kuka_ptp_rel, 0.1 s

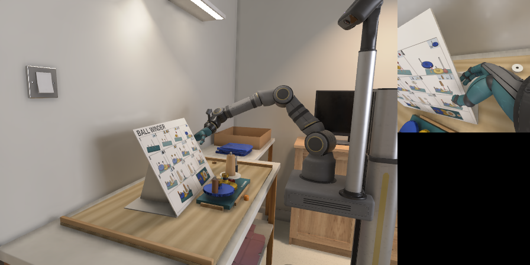R joints 22 36 30 83 38 48 11, 570 170 153, -27 86 -44, 87 3 -49, 35, tips 12 15 104, 20 63 105, 5 62 105. Torso joints 440. Base. Camera 68 1223 391, 42 -90 -15, -91 -42 1

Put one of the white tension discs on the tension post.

PTP_REL {A1 0.55, A2 0.61, A3 -0.45, A4 -1.46, A5 -0.62, A6 1.49, A7 -0.63}
GRIP(34.2)
